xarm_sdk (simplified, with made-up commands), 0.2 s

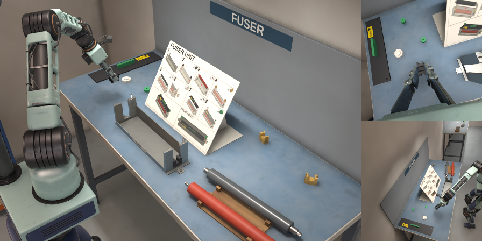R 477 505 121, 42 0 -91, -2 -100 -1, 18. Base. Camera -149 -879 1013, 46 65 -61, 81 -59 -2
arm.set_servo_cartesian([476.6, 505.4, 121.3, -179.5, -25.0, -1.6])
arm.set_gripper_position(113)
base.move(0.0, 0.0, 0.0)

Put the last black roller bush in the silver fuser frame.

arm.set_servo_cartesian([465.6, 461.3, 140.2, -179.9, -24.8, -0.8])
arm.set_gripper_position(59)
base.move(-0.1, -0.1, 0.0)
